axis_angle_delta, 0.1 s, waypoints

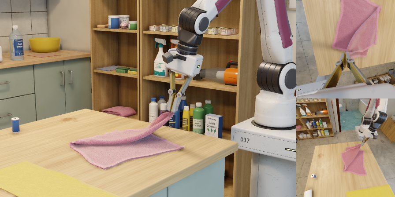R 399 -177 992, 4 -23 -97, 17 -96 24, 2. Camera 1535 660 1331, -75 -62 -22, -64 77 0

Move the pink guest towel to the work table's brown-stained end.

position: 0.9 2.0 -2.0; rotation: -0.48 -0.61 -0.63 0.3; gripper: 0.0
